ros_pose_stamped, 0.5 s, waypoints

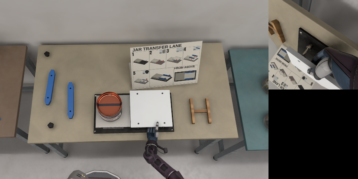R 465 -369 68, 93 -14 33, 33 -2 -94, 9, tips 13 28 103, 18 49 104, 3 50 106, -12 50 104, -22 46 91. Base. Camera 44 -215 1608, 38 -1 -93, 4 -100 3
pose: {position: {x: 0.4653, y: -0.3693, z: 0.0679}, orientation: {x: -0.370, y: 0.443, z: -0.609, w: 0.544}}
gripper: {position: 0.0089}
thumb: {thumb_x: 0.0132, thumb_y: 0.0280, thumb_z: 0.1033}
index: {index_x: 0.0178, index_y: 0.0487, index_z: 0.1042}
middle: {middle_x: 0.0027, middle_y: 0.0502, middle_z: 0.1059}
ring: {ring_x: -0.0117, ring_y: 0.0497, ring_z: 0.1037}
little: {little_x: -0.0220, little_y: 0.0461, little_z: 0.0914}
base: {forward: 0.0000, left: 0.0000, turn_left: 0.000}

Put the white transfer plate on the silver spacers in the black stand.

pose: {position: {x: 0.4655, y: -0.3691, z: 0.0594}, orientation: {x: -0.364, y: 0.441, z: -0.610, w: 0.548}}
gripper: {position: 0.0000}
thumb: {thumb_x: 0.0178, thumb_y: 0.0590, thumb_z: 0.0864}
index: {index_x: 0.0166, index_y: 0.0361, index_z: 0.0988}
middle: {middle_x: 0.0044, middle_y: 0.0305, middle_z: 0.0950}
ring: {ring_x: -0.0105, ring_y: 0.0421, ring_z: 0.1009}
little: {little_x: -0.0228, little_y: 0.0469, little_z: 0.0914}
base: {forward: 0.0001, left: -0.0002, turn_left: 0.000}
